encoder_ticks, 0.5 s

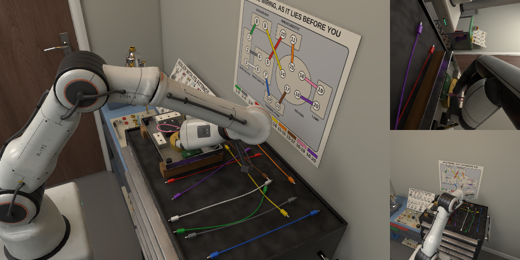R joints 13 31 87 -3 127 119, 576 73 86, 25 69 -68, -94 35 0, 0, tips 25 52 154, 26 78 157, 9 63 93, -14 59 83, -30 58 75. Torso joints 527. Base. Camera 238 -651 740, 34 72 -60, 91 -42 0
2199,2398,3043,2011,3497,3399,0,25,52,154,26,78,157,9,63,93,-14,59,83,-30,58,75,527,0,0,2048

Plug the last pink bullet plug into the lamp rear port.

2205,2400,3046,2007,3496,3393,0,25,56,152,27,72,154,9,64,90,-14,60,80,-30,59,73,527,0,0,2048
